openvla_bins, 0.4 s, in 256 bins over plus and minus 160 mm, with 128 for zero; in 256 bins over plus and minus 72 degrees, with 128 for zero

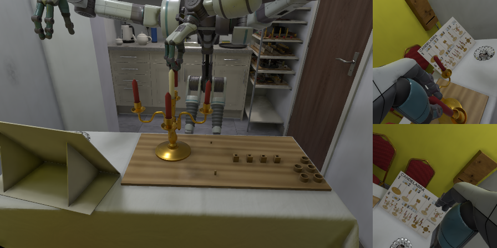R -472 -343 835, -1 89 46, -16 45 -88, 119, tips 21 -14 152, 30 130 154, 6 130 155. L -43 -245 943, -1 90 43, 58 -34 73, 7, tips 22 -43 153, 34 -73 155, 9 -69 154. Base. Camera 565, 1 -89 -46

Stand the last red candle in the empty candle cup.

128 128 128 128 128 128 255 128 128 128 128 128 128 128 128 128 122 129 132 128 128 128 0 128 128 128 128 128 128 128 128 128 128 128 128
